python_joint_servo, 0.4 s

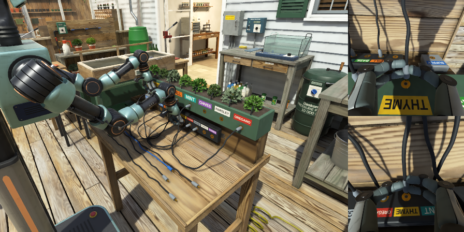R joints 36 -11 69 -10 -89 -86, 661 -150 51, 29 1 -96, 0 100 1, 5, tips 0 -12 130, 12 8 131, -12 11 132. L joints 50 -16 67 -13 -108 -85, 660 110 169, 17 0 -99, 3 100 0, 5, tips 0 12 129, 12 -8 131, -12 -10 131. Torso joints 708. Base. Camera 19 -913 629, 56 69 -47, 77 -64 -3
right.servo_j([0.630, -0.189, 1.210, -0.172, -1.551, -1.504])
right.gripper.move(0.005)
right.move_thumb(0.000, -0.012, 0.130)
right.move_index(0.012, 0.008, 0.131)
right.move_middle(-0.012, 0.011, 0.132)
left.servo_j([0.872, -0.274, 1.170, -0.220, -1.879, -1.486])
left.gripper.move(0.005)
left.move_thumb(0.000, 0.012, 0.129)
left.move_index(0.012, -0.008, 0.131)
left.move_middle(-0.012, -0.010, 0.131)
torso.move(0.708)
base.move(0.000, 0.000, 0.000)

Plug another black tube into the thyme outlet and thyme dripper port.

right.servo_j([0.695, -0.179, 1.101, -0.168, -1.504, -1.500])
right.gripper.move(0.000)
right.move_thumb(0.000, 0.012, 0.110)
right.move_index(0.012, -0.012, 0.117)
right.move_middle(-0.012, -0.012, 0.116)
left.servo_j([0.977, -0.248, 0.982, -0.165, -1.834, -1.470])
left.gripper.move(0.000)
left.move_thumb(0.000, -0.006, 0.116)
left.move_index(0.012, 0.007, 0.121)
left.move_middle(-0.012, 0.007, 0.121)
